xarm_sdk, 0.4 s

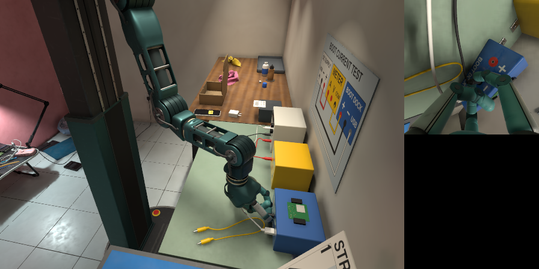R 501 -179 37, 64 3 -77, 77 2 64, 20, tips 0 29 106, 11 6 149, -11 6 150. Base. Camera 448 -690 629, -22 81 -54, 97 25 -2
arm.set_servo_cartesian([501.1, -178.7, 37.1, 140.5, -0.5, 91.9])
arm.set_gripper_position(114)
arm.move_thumb(0.0, 29.3, 105.8)
arm.move_index(10.6, 6.1, 149.2)
arm.move_middle(-11.3, 6.5, 149.8)
base.move(0.0, 0.0, 0.0)

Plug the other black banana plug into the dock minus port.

arm.set_servo_cartesian([498.1, -179.1, 39.3, 139.8, -0.2, 92.1])
arm.set_gripper_position(29)
arm.move_thumb(0.0, 29.6, 105.9)
arm.move_index(-3.4, -2.3, 140.6)
arm.move_middle(3.2, -2.2, 141.1)
base.move(0.1, 0.0, 0.0)
